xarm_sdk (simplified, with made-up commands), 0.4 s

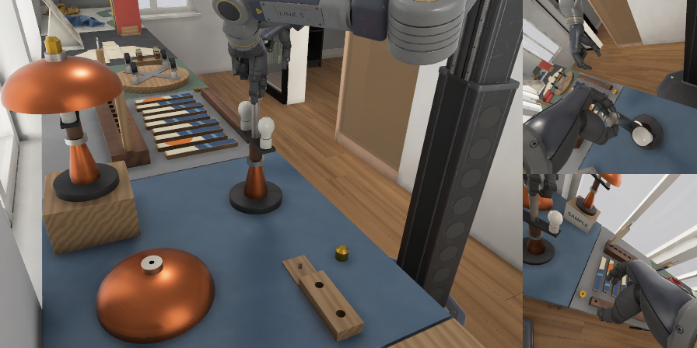R 365 -208 1032, 0 0 -100, 100 3 0, 55, tips 15 12 124, 24 81 125, 6 82 125, -10 40 66, -22 40 59. L 465 54 1048, 1 0 -100, 35 94 1, 22, tips 14 -29 124, 24 -65 125, 5 -66 125, -10 -42 57, -22 -42 51. Base. Camera 644 876 1348, -20 -84 -51, -97 22 0
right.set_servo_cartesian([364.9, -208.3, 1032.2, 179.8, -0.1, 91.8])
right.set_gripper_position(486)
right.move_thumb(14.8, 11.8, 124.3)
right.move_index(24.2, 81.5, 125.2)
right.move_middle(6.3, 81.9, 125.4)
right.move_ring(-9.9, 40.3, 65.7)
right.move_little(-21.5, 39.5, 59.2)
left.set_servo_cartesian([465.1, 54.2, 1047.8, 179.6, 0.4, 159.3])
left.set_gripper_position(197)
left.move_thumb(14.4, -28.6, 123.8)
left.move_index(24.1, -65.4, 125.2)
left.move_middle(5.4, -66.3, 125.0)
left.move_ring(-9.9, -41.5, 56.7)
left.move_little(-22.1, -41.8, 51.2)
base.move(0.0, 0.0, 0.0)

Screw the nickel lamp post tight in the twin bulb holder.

right.set_servo_cartesian([364.9, -208.3, 1032.3, 179.9, -0.1, 91.8])
right.set_gripper_position(485)
right.move_thumb(14.9, 11.8, 124.3)
right.move_index(24.1, 81.7, 125.2)
right.move_middle(6.3, 82.2, 125.3)
right.move_ring(-9.9, 40.5, 65.6)
right.move_little(-20.9, 39.6, 58.8)
left.set_servo_cartesian([466.1, 53.2, 1047.5, 179.8, 0.3, 119.0])
left.set_gripper_position(82)
left.move_thumb(14.4, -28.9, 123.8)
left.move_middle(5.5, -66.2, 125.0)
left.move_ring(-9.9, -42.4, 55.8)
left.move_little(-21.4, -40.9, 51.8)
base.move(0.0, 0.1, 0.0)
